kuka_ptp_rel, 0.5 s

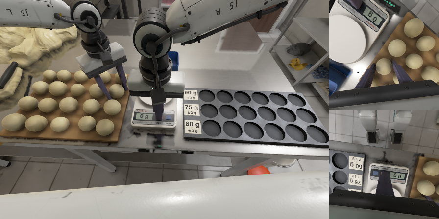R joints 118 9 -116 105 -66 65 -89, 373 -3 45, 0 0 -100, 13 99 0, 0. L joints 111 28 -120 90 -71 72 -89, 500 155 30, 0 0 -100, -61 79 0, 62. Torso joints 282. Base. Head -4 56. Camera 141 -5 419, 56 -4 -83, -7 -100 0

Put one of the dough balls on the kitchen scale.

R: PTP_REL {A1 2.33, A2 1.32, A3 3.00, A4 -0.69, A5 2.95, A6 3.84, A7 -1.43}
R: GRIP(0.4)
L: PTP_REL {A1 -0.06, A2 -0.02, A3 0.00, A4 -0.10, A5 0.01, A6 0.00, A7 -0.07}
L: GRIP(58.8)
